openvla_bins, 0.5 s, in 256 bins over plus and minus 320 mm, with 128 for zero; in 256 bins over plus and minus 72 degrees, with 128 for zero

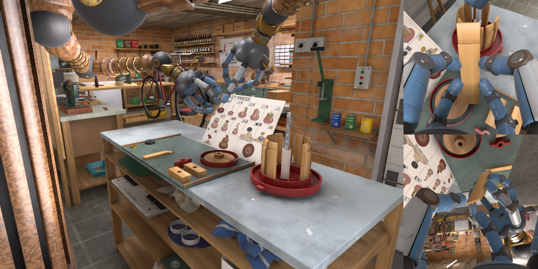R 122 -187 980, -34 63 69, -86 -50 3, 28, tips 0 -24 179, 144 0 160, 0 23 179, -146 0 158. L 52 -118 1043, 76 63 -16, 7 -32 -95, 39, tips 0 29 177, 30 -3 177, 3 -29 177, -29 2 176. Base. Camera 439, -2 -96 -27

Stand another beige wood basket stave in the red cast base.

125 127 132 124 138 140 36 128 128 128 128 128 128 128 128 128 128 128 128 128 128 128 128 128 128 30 128 128 128 128 128 128 128 128 128 128 128 128 128 128 128
